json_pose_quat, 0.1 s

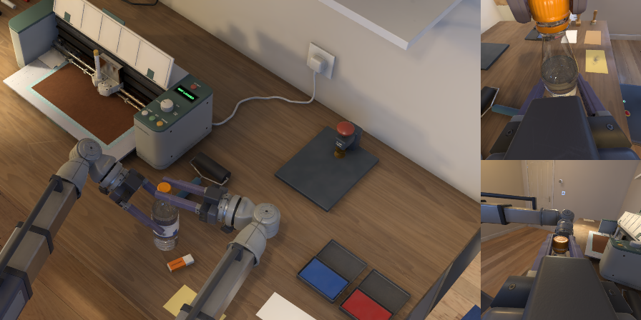R 664 200 215, -36 93 0, 93 36 -1, 31. L 664 198 99, 22 -85 -48, -97 -26 0, 59. Camera -88 -584 1643, 50 39 -77, 65 -76 5
{"right": {"position": [0.664, 0.200, 0.215], "rotation": [0.585, -0.401, -0.582, -0.399], "gripper": 0.031}, "left": {"position": [0.664, 0.198, 0.099], "rotation": [0.309, 0.683, -0.526, 0.403], "gripper": 0.059}}

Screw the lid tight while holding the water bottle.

{"right": {"position": [0.664, 0.201, 0.215], "rotation": [0.579, -0.404, -0.580, -0.406], "gripper": 0.024}, "left": {"rotation": [0.309, 0.682, -0.526, 0.403], "gripper": 0.050}}
